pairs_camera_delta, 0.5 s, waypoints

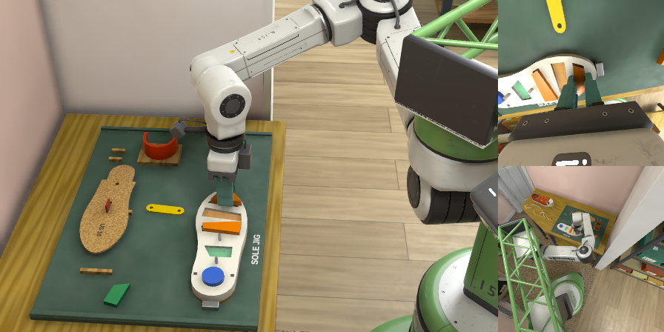R -42 54 1321, 0 77 64, 13 -63 76, 19. Base. Camera 939, -1 -77 -64

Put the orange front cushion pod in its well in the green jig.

position x=-12 y=+0 z=+2 grip=-1 | base forward=+0 left=+0 turn_left=+0.0
